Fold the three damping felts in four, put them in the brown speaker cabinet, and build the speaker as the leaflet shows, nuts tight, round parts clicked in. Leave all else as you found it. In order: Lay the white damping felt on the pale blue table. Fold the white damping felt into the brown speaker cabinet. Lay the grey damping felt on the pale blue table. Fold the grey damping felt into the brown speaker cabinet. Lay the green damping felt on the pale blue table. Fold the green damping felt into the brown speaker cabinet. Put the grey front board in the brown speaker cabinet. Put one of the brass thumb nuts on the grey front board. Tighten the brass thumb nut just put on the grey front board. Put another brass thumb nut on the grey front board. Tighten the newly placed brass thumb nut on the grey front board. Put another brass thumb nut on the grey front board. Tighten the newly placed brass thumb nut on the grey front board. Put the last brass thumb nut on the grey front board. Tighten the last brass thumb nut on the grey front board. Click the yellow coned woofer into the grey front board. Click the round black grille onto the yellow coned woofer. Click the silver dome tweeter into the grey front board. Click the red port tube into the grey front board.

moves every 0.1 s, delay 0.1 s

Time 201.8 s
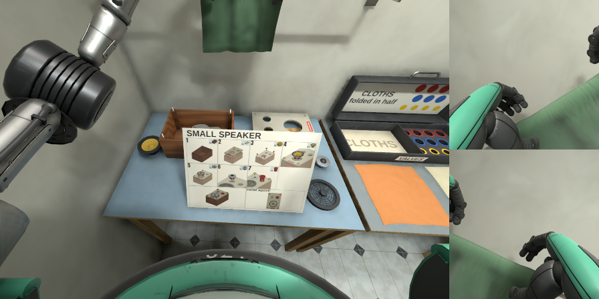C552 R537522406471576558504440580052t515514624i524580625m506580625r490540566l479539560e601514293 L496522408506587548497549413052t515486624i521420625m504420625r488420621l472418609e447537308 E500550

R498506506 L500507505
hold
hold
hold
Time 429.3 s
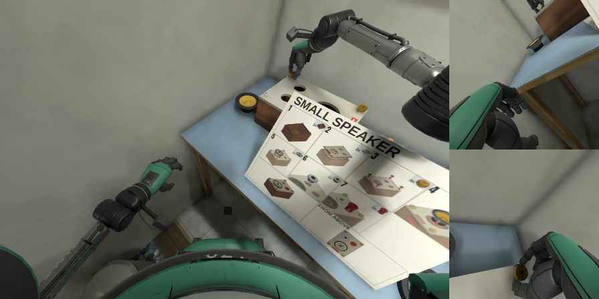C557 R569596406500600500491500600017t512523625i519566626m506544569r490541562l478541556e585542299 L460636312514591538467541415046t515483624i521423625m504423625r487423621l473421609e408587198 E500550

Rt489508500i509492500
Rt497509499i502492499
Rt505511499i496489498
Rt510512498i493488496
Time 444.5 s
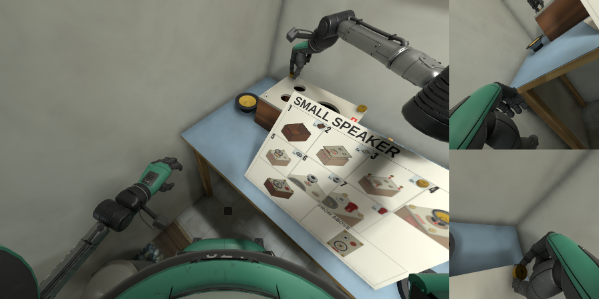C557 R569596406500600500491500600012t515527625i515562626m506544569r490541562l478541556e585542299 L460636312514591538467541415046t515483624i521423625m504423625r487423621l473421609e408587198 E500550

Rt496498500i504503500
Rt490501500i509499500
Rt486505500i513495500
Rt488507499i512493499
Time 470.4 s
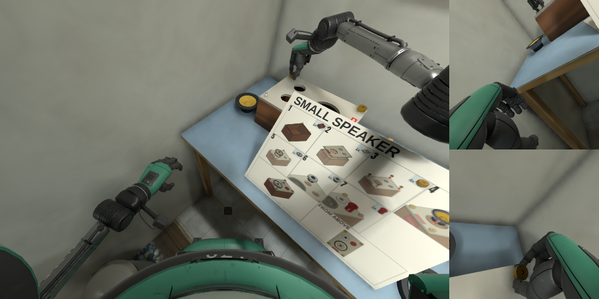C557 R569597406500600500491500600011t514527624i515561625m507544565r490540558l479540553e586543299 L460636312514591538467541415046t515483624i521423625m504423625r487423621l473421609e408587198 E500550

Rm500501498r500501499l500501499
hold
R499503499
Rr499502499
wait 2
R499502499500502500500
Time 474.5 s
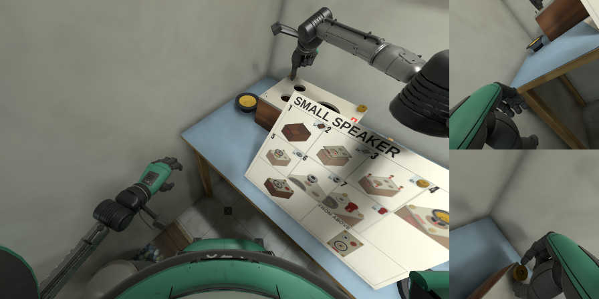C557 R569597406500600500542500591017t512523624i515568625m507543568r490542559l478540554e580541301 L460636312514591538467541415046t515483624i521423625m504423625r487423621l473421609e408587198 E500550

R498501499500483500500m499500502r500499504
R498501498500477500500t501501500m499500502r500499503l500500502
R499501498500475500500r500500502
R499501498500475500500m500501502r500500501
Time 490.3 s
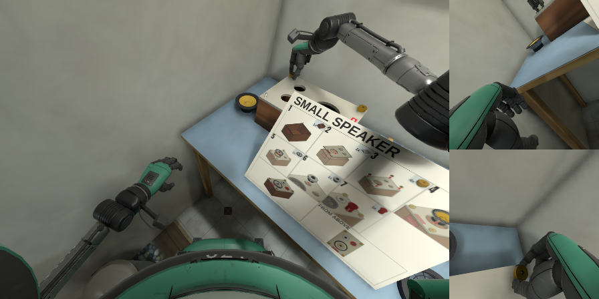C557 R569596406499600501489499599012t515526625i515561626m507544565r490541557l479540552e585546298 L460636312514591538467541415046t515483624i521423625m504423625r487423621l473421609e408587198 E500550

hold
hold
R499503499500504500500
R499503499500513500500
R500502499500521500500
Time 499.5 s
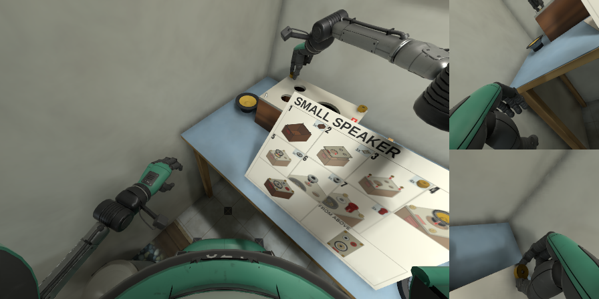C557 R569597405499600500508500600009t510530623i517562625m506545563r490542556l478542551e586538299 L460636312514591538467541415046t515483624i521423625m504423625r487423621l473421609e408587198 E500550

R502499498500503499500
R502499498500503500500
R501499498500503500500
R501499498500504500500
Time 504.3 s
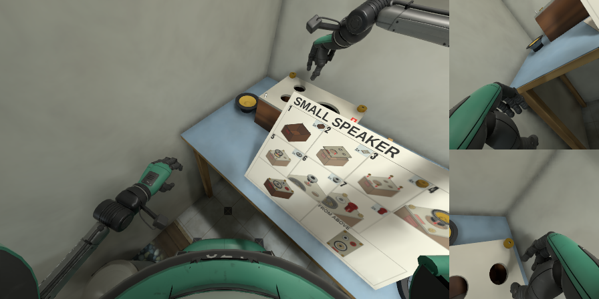C557 R577583386501600501500499600024t516519624i515574626m506543574r490540566l479540559e609529283 L460636312514591538467541415046t515483624i521423625m504423625r487423621l473421609e408587198 E500550

R520499464499486500500
R521500464499486501500
R521500464499486501500
R521499464499485500500
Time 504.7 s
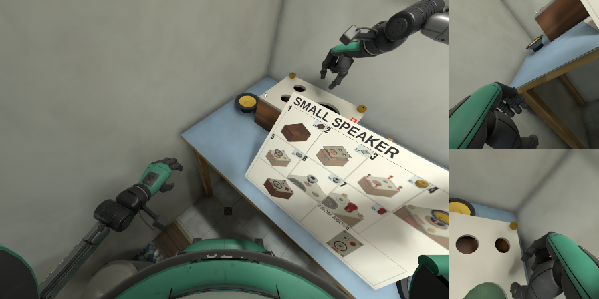C557 R586582372501600501481499598024t516519624i515574626m506543574r490540566l479540559e620531269 L460637312514591538467541415046t515483624i521423625m504423625r487423621l473421609e408587198 E500550

R520500464499485500500
R520500464499486500500
R521500463499486500500
R521499464499486501500
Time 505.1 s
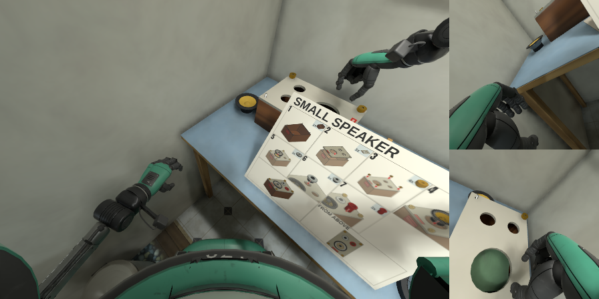C557 R595582358501600501461500592024t516519624i515574626m506543574r490540566l479540559e627532255 L460637312514591538467541415046t515483624i521423625m504423625r487423621l473421609e408587198 E500550

R521499464499486501500
R521501464499486500500
R520502465499486500500
R519506465499488500500
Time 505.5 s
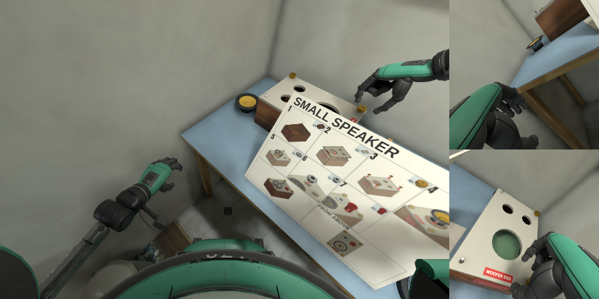C557 R604582343500600500444500583024t516519624i515574626m506543574r490540566l479540559e630533241 L460637312514591538467541415046t515483624i521423625m504423625r487423621l473421609e408587198 E500550

R518510466500489500500
R517515466500490500500e501504476
R517518467499491500500e500505478
R515521469499492500500e500505480
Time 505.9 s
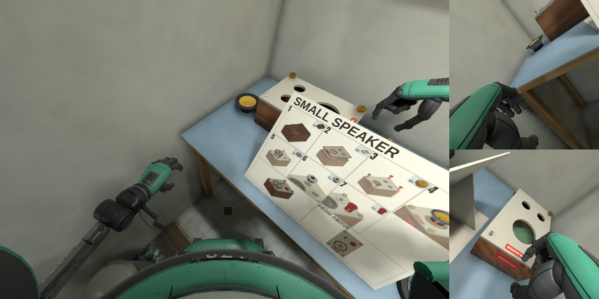C557 R613585330500600501431500572024t516519624i515574626m506543574r490540566l479540559e631534230 L460636312514591538467541415046t515483624i521423625m504423625r487423621l473421609e408587198 E500550

R513522472500493500500e499503483
R510527476500494500500e499503488
R506533481
R502538487499499500500
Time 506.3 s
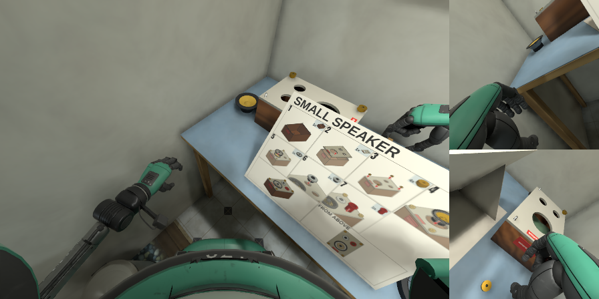C557 R619594318500600501424500565024t516519624i515574626m506543574r490540566l479540559e630536222 L460636312514591538467541415046t515483624i521423625m504423625r487423621l473421609e408587198 E500550

R500540492
R499540495
R499538496
R499531497
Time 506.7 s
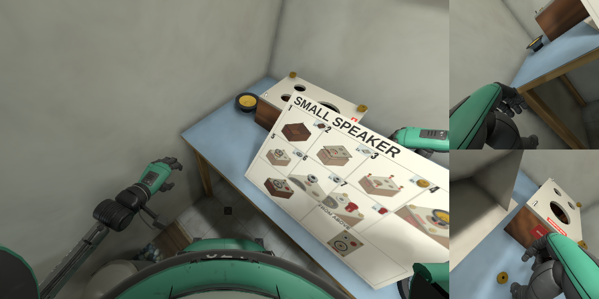C557 R620610315500600500423500564024t516519624i515574626m506543574r490540566l479540559e630536223 L460636312514591538467541415046t515483624i521423625m504423625r487423621l473421609e408587198 E500550

R499522498
R499512499
hold
hold
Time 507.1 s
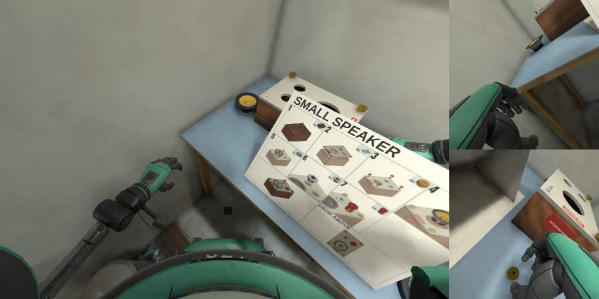C557 R620621314500600500423500564024t516519624i515574626m506543574r490540566l479540559e630536226 L460636312514591538467541415046t515483624i521423625m504423625r487423621l473421609e408587198 E500550

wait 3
R498499500
hold
hold
R498500499
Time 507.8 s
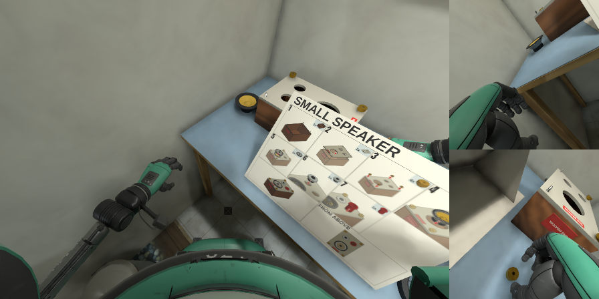C557 R620620314500600500423500564024t516519624i515574626m506543574r490540566l479540559e630536226 L460636312514591538467541415046t515483624i521423625m504423625r487423621l473421609e408587198 E500550

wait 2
R499501499
R499502499
R498504499
R498505499500499500500
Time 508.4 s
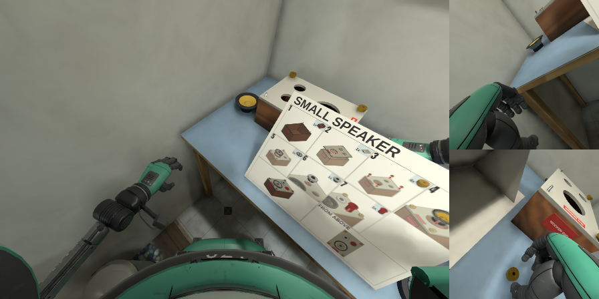C557 R620621315500600500423500564024t516519624i515574626m506543574r490540566l479540559e630536227 L460636312514591538467541415046t515483624i521423625m504423625r487423621l473421609e408587198 E500550

R498506499
R499506500
R498506500
R498506499
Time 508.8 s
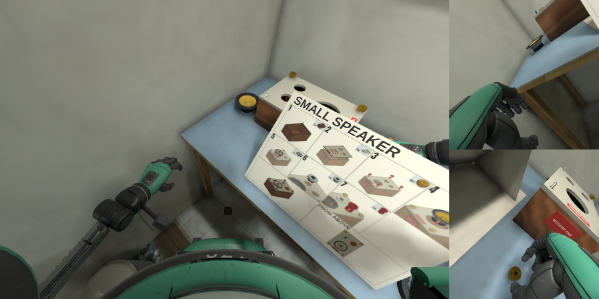C557 R620623315500600500423500564024t516519624i515574626m506543574r490540566l479540559e630536228 L460636312514591538467541415046t515483624i521423625m504423625r487423621l473421609e408587198 E500550

R498506499
R499506499
R499506499
R499506499500500501500
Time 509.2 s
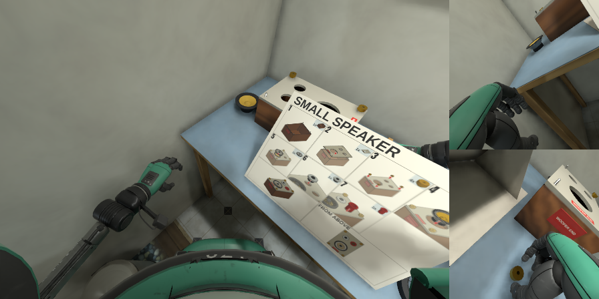C557 R620626315500600500423500564024t516519624i515574626m506543574r490540566l479540559e630537229 L460636312514591538467541415046t515483624i521423625m504423625r487423621l473421609e408587198 E500550

R498506499
R498506499
R499505499
R499503499
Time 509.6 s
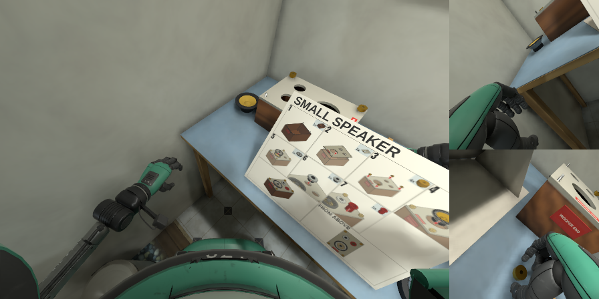C557 R619629315499600500423500564024t516519624i515574626m506543574r490540566l479540559e630537231 L460636312514591538467541415046t515483624i521423625m504423625r487423621l473421609e408587198 E500550

R499502499
hold
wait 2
Rt500504500i500495500
hold
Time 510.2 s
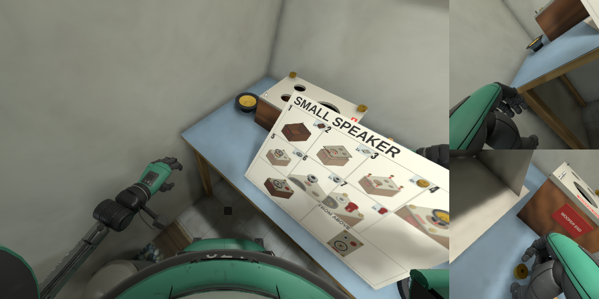C557 R620629315499600500423500564024t516519624i515574626m506543574r490540566l479540559e630537232 L460636312514591538467541415046t515483624i521423625m504423625r487423621l473421609e408587198 E500550

Rt500504500i500494500
Rt500503500i500494500
Rt500503500i500494500
Rt499503500i500494500
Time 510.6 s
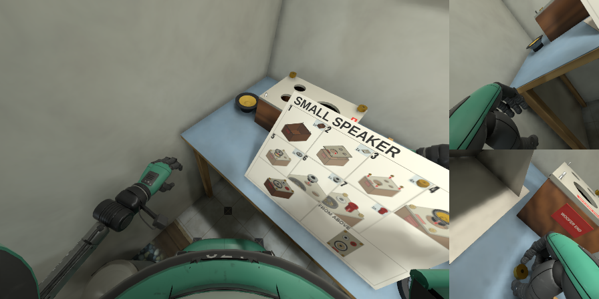C557 R620629315499600500423500564017t516524624i515568626m506543574r490540566l479540559e630537232 L460636312514591538467541415046t515483624i521423625m504423625r487423621l473421609e408587198 E500550

Rt499504500i500494500
Ri500494500
Rt500503499i500495498
Rt501509498i501491497m500500498r500500498l500500499
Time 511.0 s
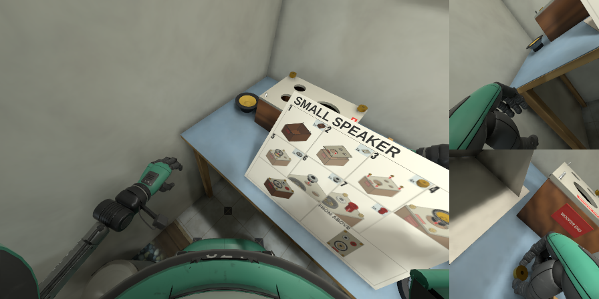C557 R620629315499600500423500564012t515526625i515563626m506543574r490540566l479540559e630537232 L460636312514591538467541415046t515483624i521423625m504423625r487423621l473421609e408587198 E500550

Rt502515496i502487495m500500497r500500497l500500497
Rm500500497
Rt502515496i502486495m500500497r500500497l501501498
Rm500500497r500500497l501501498
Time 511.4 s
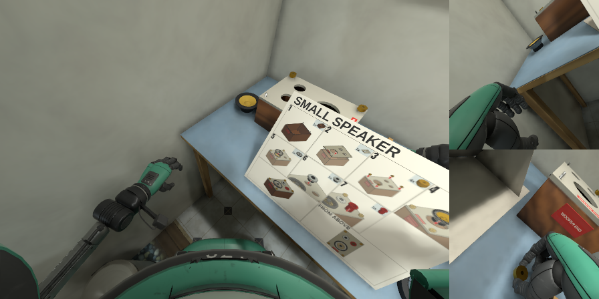C557 R620629315499600500423500564010t515527624i515561625m506543572r490540563l479540557e630537232 L460636312514591538467541415046t515483624i521423625m504423625r487423621l473421609e408587198 E500550

Rm500500497l500501498
Rm500500497r500500497l500500498
hold
R498498499m500500497r500501497l500501498
R498493499
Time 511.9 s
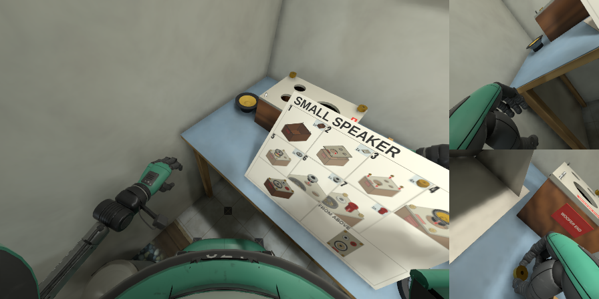C557 R620629315499600500423500564010t515527624i515561625m507544567r491540559l479541554e630537232 L460636312514591538467541415046t515483624i521423625m504423625r487423621l473421609e408587198 E500550

R499486499500499499500m500500497l500501498
R500477499r499501499
R499470499500499500500
R499466500500498500500m500501499r499501499
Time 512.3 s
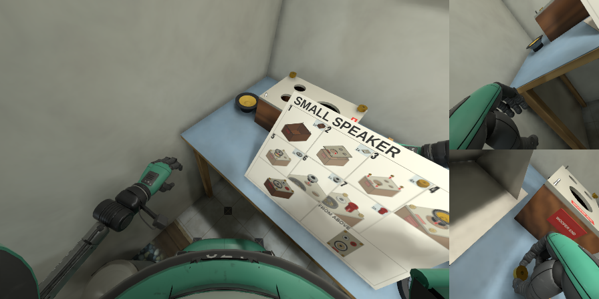C557 R620624315500600500422500563011t515527624i515561625m507544564r490541557l478542551e630536229 L460636312514591538467541415046t515483624i521423625m504423625r487423621l473421609e408587198 E500550

R498465500500497500500
R498465500500496500500e500501492
R496465501500495500500e500502496
R496465501500494500500e501501499
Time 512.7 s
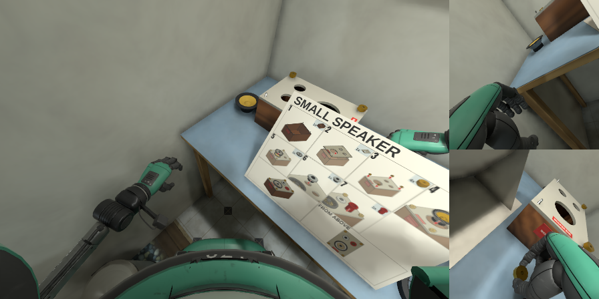C557 R620612315500600500420500561011t515527624i515561625m507545563r490542556l478542551e630536224 L460636312514591538467541415046t515483624i521423625m504423625r487423621l473421609e408587198 E500550

R494465502500493500500e500499503
R492468503500493500500e501499506
R488472505500493500500
R481478506499492500500
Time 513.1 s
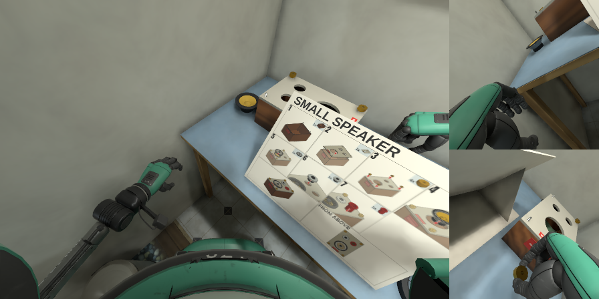C557 R618596316500600501415500552011t515527624i515561625m507545563r490542556l478542551e630536224 L460636312514591538467541415046t515483624i521423625m504423625r487423621l473421609e408587198 E500550

R474484508499492500500
R470488510500492500500
R468490510500492500500
R467491510500492500500
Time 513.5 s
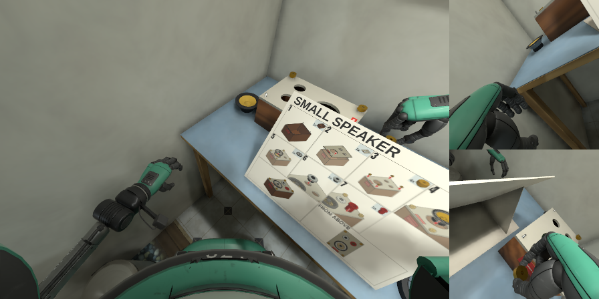C557 R608588320500600500409500542011t515527624i515561625m507545563r490542556l478542551e630535229 L460636312514591538467541415046t515483624i521423625m504423625r487423621l473421609e408587198 E500550

R466493511500492500500
R466496511500494500500
R468500511500496500500
R472504510501497500500
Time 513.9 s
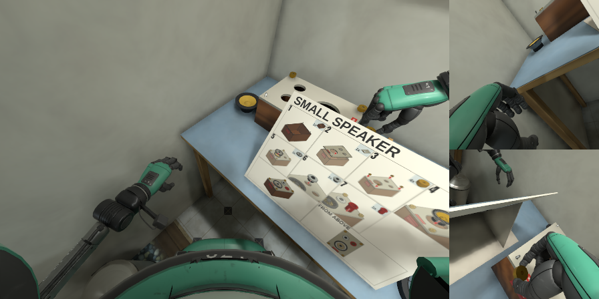C557 R595585324500600500405500532011t515527624i515561625m507545563r490542556l478542551e630534238 L460636312514591538467541415046t515483624i521423625m504423625r487423621l473421609e408587198 E500550

R477507508501498500500
R486508504500499500500
R493507501t503515496i502487496r500501499
R497504500
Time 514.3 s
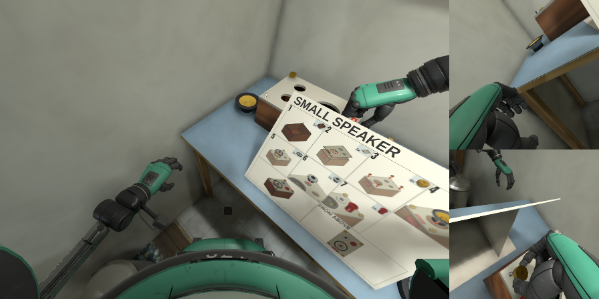C557 R586587328501600500404501529011t515527624i515561625m507545563r490542556l478542551e630534244 L460636312514591538467541415046t515483624i521423625m504423625r487423621l473421609e408587198 E500550

hold
hold
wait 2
R499500498
hold
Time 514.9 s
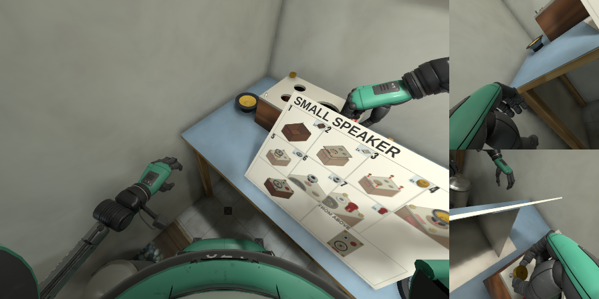C557 R585588328500600500404500529011t516527624i515561626m507545563r490543556l478542551e629534244 L460636312514591538467541415046t515483624i521423625m504423625r487423621l473421609e408587198 E500550

hold
R499501499
hold
hold
hold
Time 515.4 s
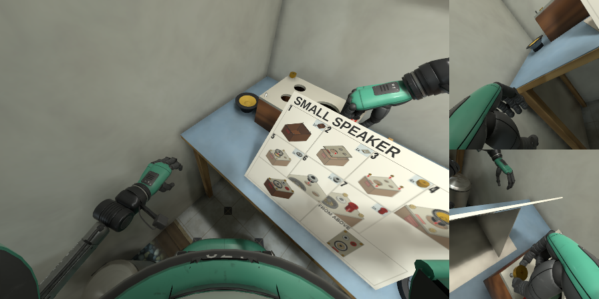C557 R586589328500600500404500529011t516527624i515561626m507545563r490543556l478542551e629534244 L460636312514591538467541415046t515483624i521423625m504423625r487423621l473421609e408587198 E500550

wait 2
R499501499
R498502499
R498503499
R498503498
R498503498
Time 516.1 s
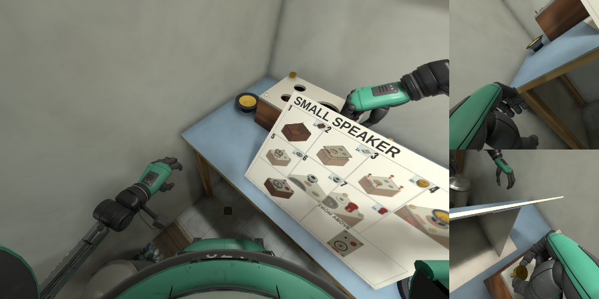C557 R585589328500600500404500529011t516527624i515561626m507545563r490543556l478542551e629534244 L460636312514591538467541415046t515483624i521423625m504423625r487423621l473421609e408587198 E500550

R498503499
R499503499t500515496i502486495r500501500
R499503499
R499503499
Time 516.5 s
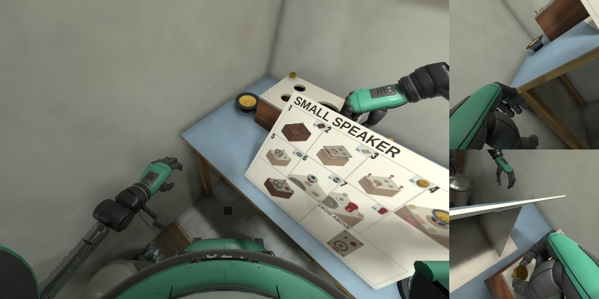C557 R585591328500600500404500529011t515527624i515561625m507545563r490543556l478542551e629534244 L460636312514591538467541415046t515483624i521423625m504423625r487423621l473421609e408587198 E500550

hold
R499502499
R499503499
R499503499
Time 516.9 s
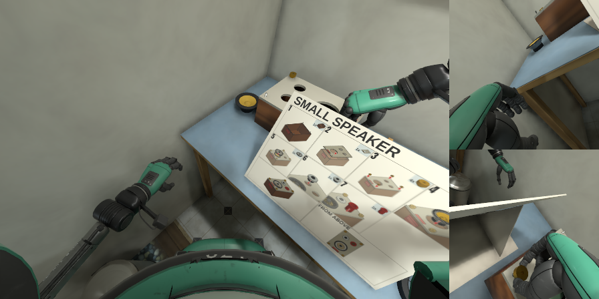C557 R585592328500600500404500529011t514527624i515561625m507545563r490543556l478542551e629534244 L460636312514591538467541415046t515483624i521423625m504423625r487423621l473421609e408587198 E500550

R498503499t503515496
R498503499
R499503498
R499502498
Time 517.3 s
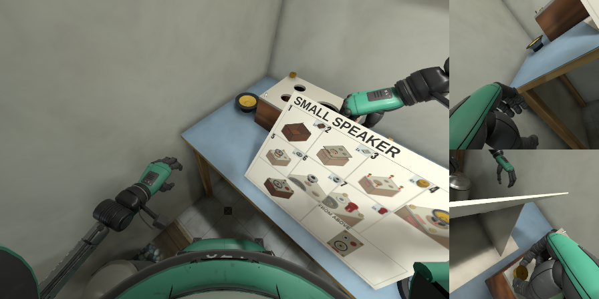C557 R585593328500600500404500529011t515527624i515561625m507545563r490543556l478542551e629534245 L460636312514591538467541415046t515483624i521423625m504423625r487423621l473421609e408587198 E500550

R499500499
hold
hold
hold
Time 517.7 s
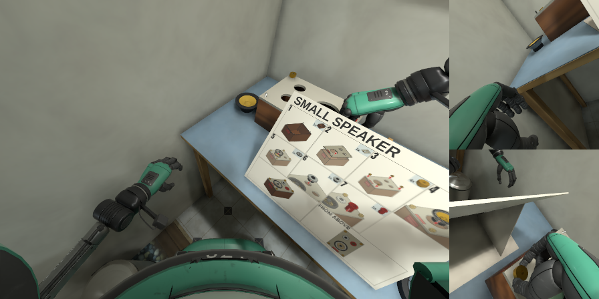C557 R585593328500600500404500529011t515527624i515561625m507545563r490543556l478542551e629534245 L460636312514591538467541415046t515483624i521423625m504423625r487423621l473421609e408587198 E500550

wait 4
R499501499
hold
hold
R499502499
hold
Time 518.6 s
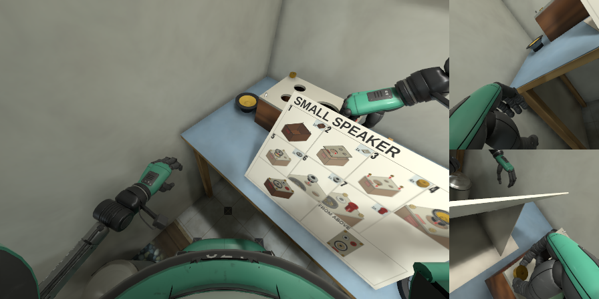C557 R585593328500600500404500529011t515527624i515561625m507545563r490543556l478542551e629534245 L460636312514591538467541415046t515483624i521423625m504423625r487423621l473421609e408587198 E500550

R498500498
R498499499
hold
R500499501
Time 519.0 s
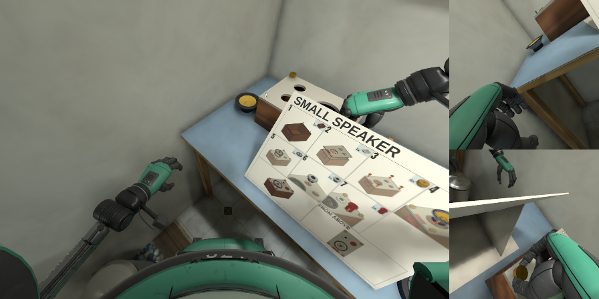C557 R585593328500600500404500529011t516527624i515561625m507545563r490543556l478542551e629534244 L460636312514591538467541415046t515483624i521423625m504423625r487423621l473421609e408587198 E500550

hold
R500499500
R499500499
R499501499
hold
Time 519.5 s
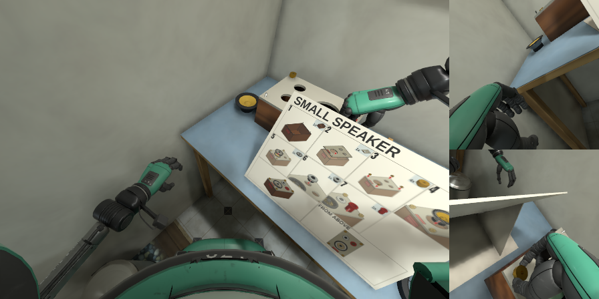C557 R586592329500600500404500529011t516527624i515561625m507545563r490543556l478542551e629534245 L460636312514591538467541415046t515483624i521423625m504423625r487423621l473421609e408587198 E500550

R499502499
hold
R499502498
R498502498
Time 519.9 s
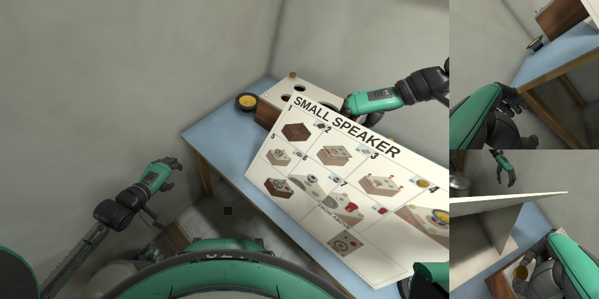C557 R586593329500600500404500529011t516527624i515561625m507545563r490543556l478542551e629534245 L460636312514591538467541415046t515483624i521423625m504423625r487423621l473421609e408587198 E500550

R498501498
R499500497
hold
R499499497
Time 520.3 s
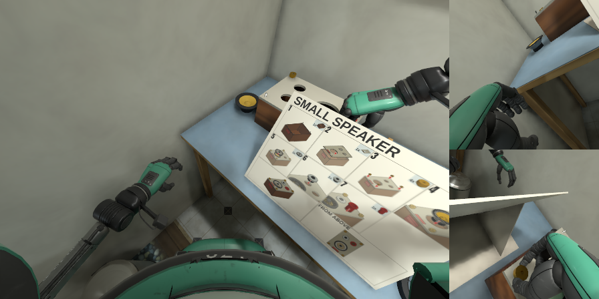C557 R585593328500600500404500529011t516527624i515561625m507545563r490543556l478542551e629534244 L460636312514591538467541415046t515483624i521423625m504423625r487423621l473421609e408587198 E500550

R497499498
hold
R498501499
hold
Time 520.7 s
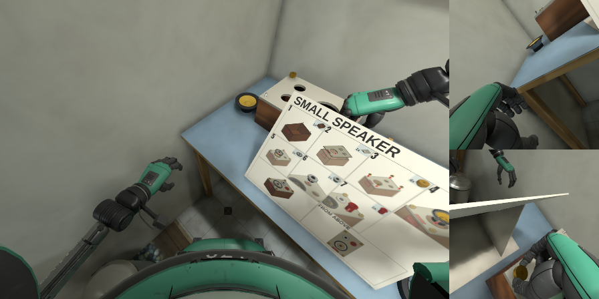C557 R585592328500600500404500529011t516527624i515561625m507545563r490543556l478542551e629534244 L460636312514591538467541415046t515483624i521423625m504423625r487423621l473421609e408587198 E500550

R499502499
hold
R499502499
R500502500
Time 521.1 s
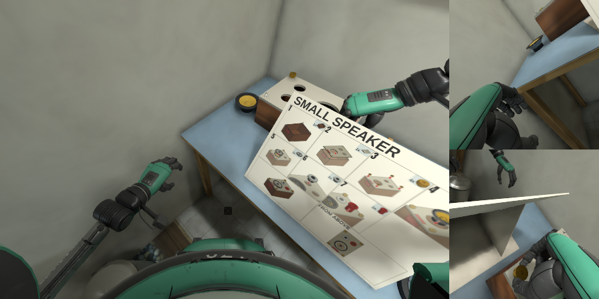C557 R585593328500600500404500529011t516527624i515561625m507545563r490543556l478542551e629534244 L460636312514591538467541415046t515483624i521423625m504423625r487423621l473421609e408587198 E500550

R499501500
R498500499
R498500499
hold
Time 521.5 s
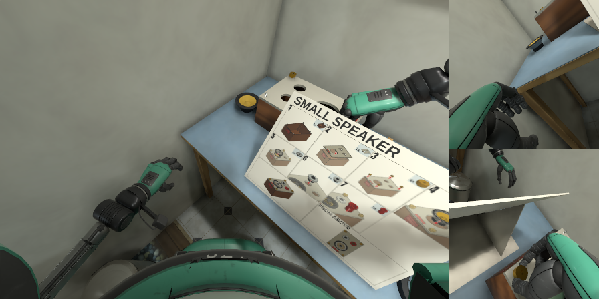C557 R585593328500600500404500529011t516527624i515561625m507545563r490543556l478542551e630534244 L460636312514591538467541415046t515483624i521423625m504423625r487423621l473421609e408587198 E500550

R499501499
R499502499
hold
R498502499
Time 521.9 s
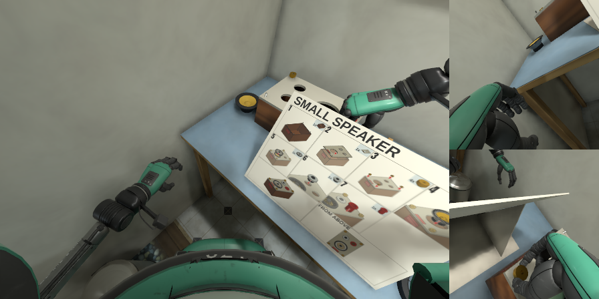C557 R585593328500600500404500529011t516527624i515561625m507545563r490543556l478542551e629534244 L460636312514591538467541415046t515483624i521423625m504423625r487423621l473421609e408587198 E500550

R498501500
R498500501
R499500500
hold
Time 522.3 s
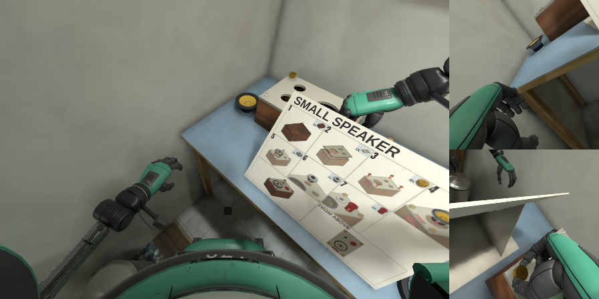C557 R585593328500600500404500529011t516527624i515561625m507545563r490543556l478542551e629534245 L460636312514591538467541415046t515483624i521423625m504423625r487423621l473421609e408587198 E500550

R499501498
R499502499
Rt500515496i502487496
R499502499
